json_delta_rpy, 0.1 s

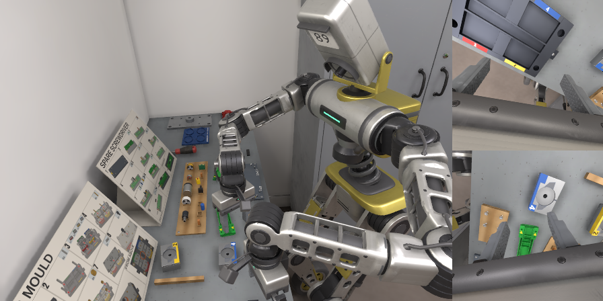R 439 48 122, 0 0 -100, 97 24 0, 59. L 465 297 152, 0 0 -100, 0 -100 0, 110. Base. Camera 635 653 758, -25 -82 -52, -94 33 -7

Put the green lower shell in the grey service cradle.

{"base": {"forward": -0.9, "left": 0.0, "turn_left": -2.1}}
